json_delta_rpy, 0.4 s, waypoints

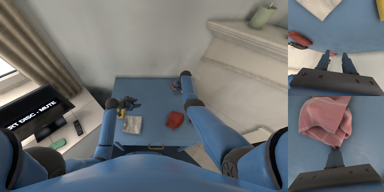R 670 -302 198, 4 2 -100, -47 -88 -4, 2. L 497 49 302, 43 -61 -67, 82 57 0, 40. Base. Head 0 56. Camera 103 0 987, 55 0 -83, 0 -100 0

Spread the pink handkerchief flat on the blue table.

{"right": {"position": {"x": -13.5, "y": 13.9, "z": 48.0}, "rotation": {"roll": 5.8, "pitch": -3.4, "yaw": -8.3}, "grip": 0.00}, "left": {"position": {"x": -0.7, "y": 0.0, "z": 0.4}, "rotation": {"roll": -0.1, "pitch": -0.2, "yaw": -0.1}}, "base": {"forward": -0.1, "left": -0.1, "turn_left": 0.0}}
